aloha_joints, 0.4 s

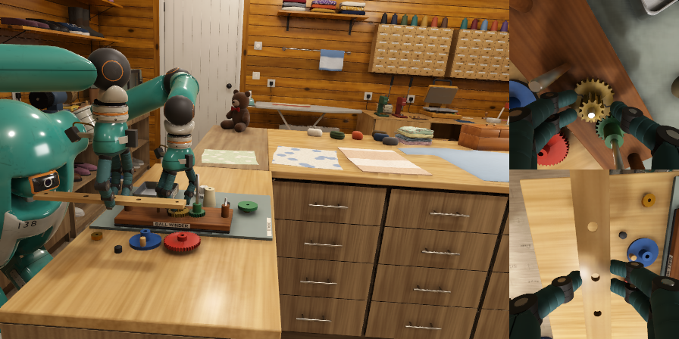R joints 150 62 -100 88 -58 92 122, 528 -148 1035, 0 0 -100, -34 94 0, 25, tips 0 -20 145, 12 22 146, -12 22 146. L joints 143 56 -102 95 -63 79 137, 519 92 941, 0 0 -100, 27 96 0, 36, tips 0 27 145, 12 -27 147, -12 -27 146. Torso joints 363. Base. Camera 998 -664 1298, -33 90 -28, 93 36 6
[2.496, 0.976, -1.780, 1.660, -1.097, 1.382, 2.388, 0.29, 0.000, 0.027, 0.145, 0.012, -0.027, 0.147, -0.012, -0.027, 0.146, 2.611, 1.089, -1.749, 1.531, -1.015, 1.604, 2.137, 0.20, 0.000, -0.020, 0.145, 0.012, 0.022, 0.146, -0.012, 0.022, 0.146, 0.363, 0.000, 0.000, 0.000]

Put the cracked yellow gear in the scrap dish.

[2.494, 0.975, -1.781, 1.660, -1.098, 1.380, 2.388, 0.19, 0.000, 0.021, 0.145, 0.012, -0.020, 0.147, -0.012, -0.019, 0.147, 2.611, 1.089, -1.749, 1.531, -1.014, 1.605, 2.137, 0.08, 0.000, 0.021, 0.119, 0.012, -0.016, 0.126, -0.012, -0.016, 0.126, 0.363, 0.000, 0.000, 0.000]
